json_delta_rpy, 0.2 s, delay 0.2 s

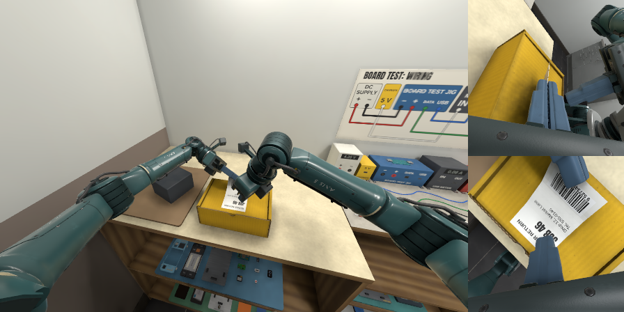R 454 66 124, 21 33 -92, 83 -56 -1, 0. L 535 101 126, -32 -88 -34, -73 0 68, 0. Base. Camera 117 19 470, 84 18 -51, 21 -98 0

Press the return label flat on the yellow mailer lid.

{"right": {"position": {"x": 2.2, "y": 5.3, "z": -10.1}, "rotation": {"roll": 0.3, "pitch": -0.4, "yaw": 1.0}}, "left": {"position": {"x": 0.7, "y": -0.3, "z": 0.0}}}
